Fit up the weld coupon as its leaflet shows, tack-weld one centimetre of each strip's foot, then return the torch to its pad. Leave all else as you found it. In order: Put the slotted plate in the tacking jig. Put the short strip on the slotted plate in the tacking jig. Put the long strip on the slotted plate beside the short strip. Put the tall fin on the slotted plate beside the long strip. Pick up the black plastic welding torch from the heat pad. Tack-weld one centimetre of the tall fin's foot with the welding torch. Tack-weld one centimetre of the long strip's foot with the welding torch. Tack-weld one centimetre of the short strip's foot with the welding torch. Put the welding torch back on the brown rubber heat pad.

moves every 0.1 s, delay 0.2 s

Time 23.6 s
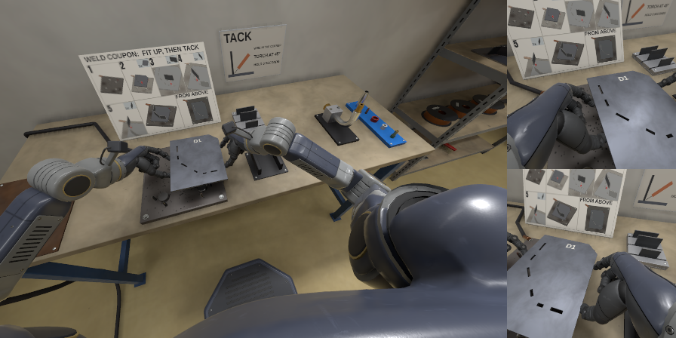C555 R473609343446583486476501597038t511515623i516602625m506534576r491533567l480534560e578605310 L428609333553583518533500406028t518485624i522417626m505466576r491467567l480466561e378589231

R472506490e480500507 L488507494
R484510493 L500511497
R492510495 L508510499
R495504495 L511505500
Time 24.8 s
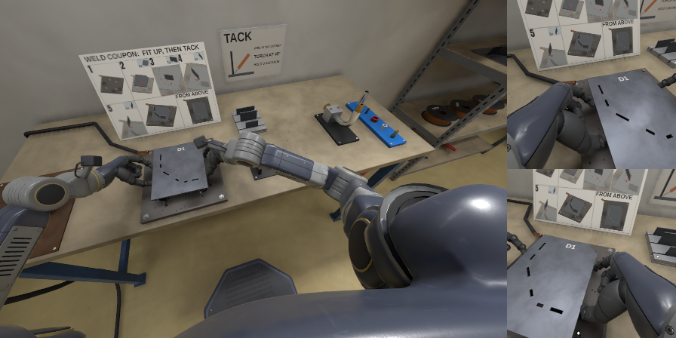C555 R460615340447584487477501597038t511515623i516602625m506534576r491533567l480534560e565606315 L415615330553583518534499406028t517485624i522418626m505466576r491467567l480466561e381593220

R495496493 L512499497502501497500
R495498494 L511500498
R495500494 L511502499
R495501495 L511502500e500501503
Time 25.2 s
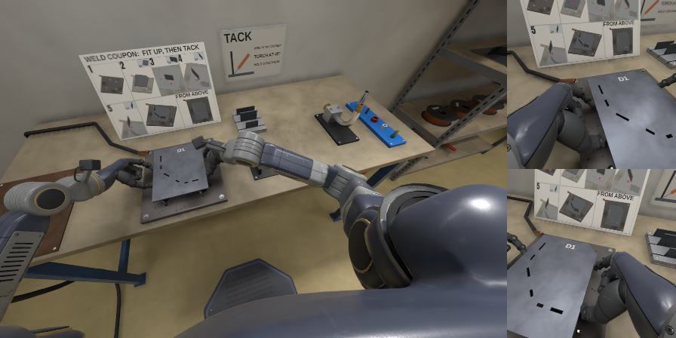C555 R460615340449585486476501597038t511515623i516602625m506534576r491533567l480534560e565605316 L415617328555581520535500406028t518485624i522417626m505466576r491467567l480466561e383595218

R495501495 L511501500
R495500495 L511501499
R495498495
hold
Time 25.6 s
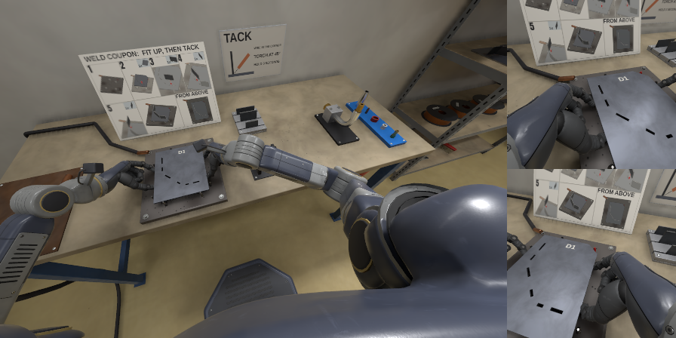C555 R460618339449585486476501597038t511515623i516602625m506534576r491533567l480534560e565606314 L415619328556581520535499406028t518485624i522417626m505466576r491467567l480466561e383595217

hold
R499496497t506500500i503500500 L506496499t501501500i499501500
R505496498t499500500i501500500l500499500 L502496498t500501500i500501500l500501500
R509496499500499501500t499498500i499501500m500501501r500501501l499500501 L499496497t500502500i500498500m500499501r500499501l499500501
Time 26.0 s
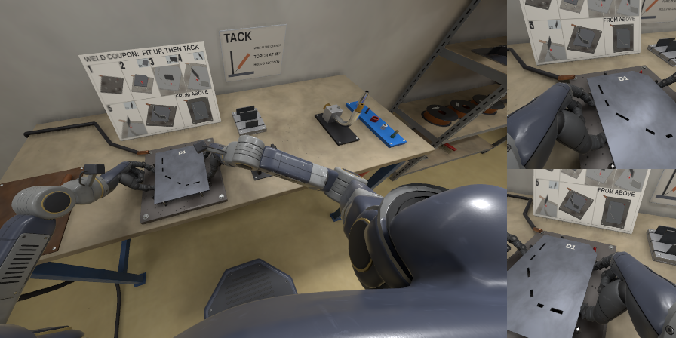C555 R460618340449585486475501597038t511515623i516602625m506534576r491533567l480534560e566606314 L415620328556581520534499406028t518485624i522417626m505466576r491467567l480466561e384596217

R511497502t499496500i498503499m500502501r500502502l499501501e509496500 L495497496t501503500i501497500m500498501r500498502l499499501
R511495504501500497500t501494501i501501500m500509522r499506523l499505525 L492498497t500504500i501495500m500497502
R510492503502500494500t503495501i504498501m499528539r497523542l497522542 L491497497t499508500i500492500m500483528r498489530l499491529
R509487502503499491500t503496500i504495501m499536539r497539545l496533544 L489493496t498506500i499496500m499469541r498475542l498478545
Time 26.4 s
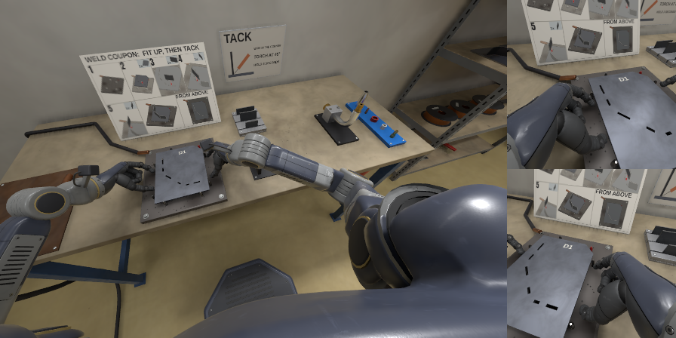C554 R463617341448584486474500597043t511513623i516605624m506536577r491534569l479535562e569606313 L413619328557580520533500406032t518487624i522415626m505464577r491466569l479465561e383596216

R509482502504499487500t502498500i503494501m499535525r497539529l495543526 L487489495i499500500m500470536r499465543l493461544
R510479502504499485500i502494500m500523510r499528512l496526509 L485484494i499504500m500474519r501469522l494460523
R510479502504499484500t501499500i501494500m500514504r500514503l498520500 L482479493t499500500m499481507r498474511l496472505e493486497
R510478502504499484500i501494500m500510503r501510502l499512498 L479476493m499484505r499485503l500485499
